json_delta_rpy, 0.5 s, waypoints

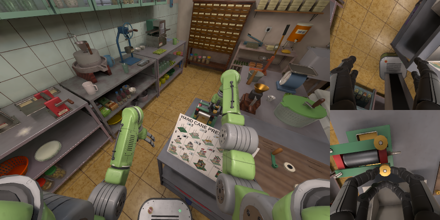R 609 -320 173, 0 0 -100, -62 -78 0, 18, tips 18 -17 145, 18 17 146, -18 5 145, -18 -4 145. L 435 148 88, 0 0 -100, 0 -100 0, 126, tips 18 74 147, 18 -74 147, -18 -74 147, -18 74 147. Base. Camera 114 0 713, 69 1 -72, 1 -100 0

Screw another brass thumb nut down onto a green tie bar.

{"right": {"position": {"x": 0.1, "y": 0.5, "z": 0.1}, "rotation": {"roll": 0.0, "pitch": 0.1, "yaw": 2.2}, "grip": 0.17, "thumb": {"thumb_x": 0.4, "thumb_y": -2.3, "thumb_z": -0.1}, "index": {"index_x": 0.0, "index_y": 2.0, "index_z": 0.1}, "middle": {"middle_x": 0.0, "middle_y": 1.6, "middle_z": 0.1}, "ring": {"ring_x": 0.0, "ring_y": -1.0, "ring_z": 0.7}}, "left": {"position": {"x": -0.2, "y": -0.3, "z": 0.1}}, "base": {"forward": 0.2, "left": 0.5, "turn_left": 0.0}}
